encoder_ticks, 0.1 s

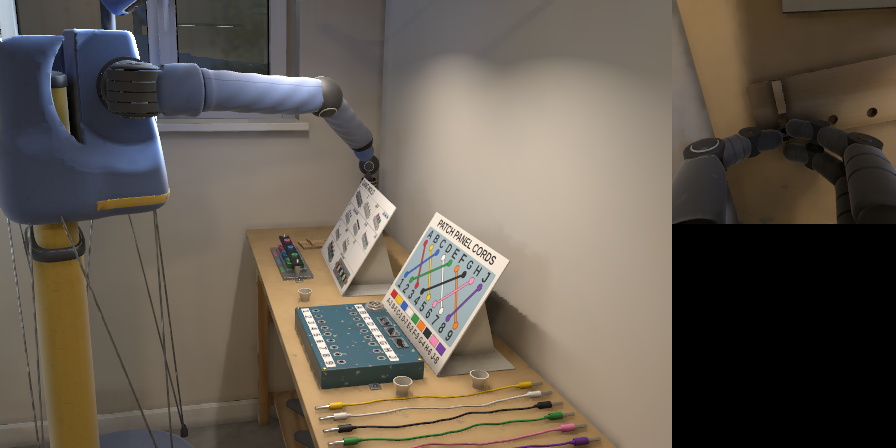R joints 89 -3 -126 50 -61 21 -7, 949 72 881, 0 0 -100, -92 40 0, 1, tips 0 -13 158, 15 11 160, -15 10 159. Torso joints 841. Base. Camera -225 -1920 1566, 45 85 -27, 89 -46 2
3064,2009,617,2617,1356,2289,1964,1,0,-13,158,15,11,160,-15,10,159,841,0,0,2048

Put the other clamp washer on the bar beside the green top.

3069,2011,619,2621,1353,2290,1964,0,0,-11,158,15,10,159,-15,10,160,841,0,0,2048
